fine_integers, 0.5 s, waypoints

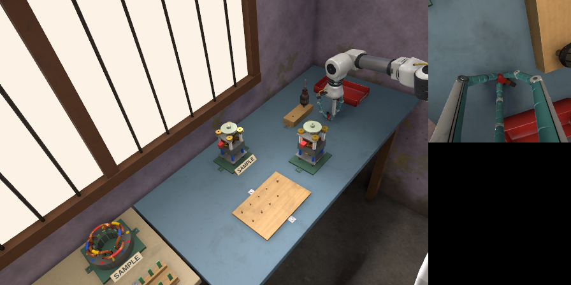R 638 -587 16, 5 -6 -100, 64 -76 8, 15, tips 0 -11 200, 14 8 200, -13 8 200. Base. Camera 95 497 1004, 59 -43 -68, -69 -71 -15
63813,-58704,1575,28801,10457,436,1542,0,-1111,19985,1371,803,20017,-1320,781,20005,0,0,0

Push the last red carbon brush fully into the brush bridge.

63810,-58705,2849,28829,10396,429,74,0,-540,19801,599,539,19802,-505,598,19800,2,6,-1
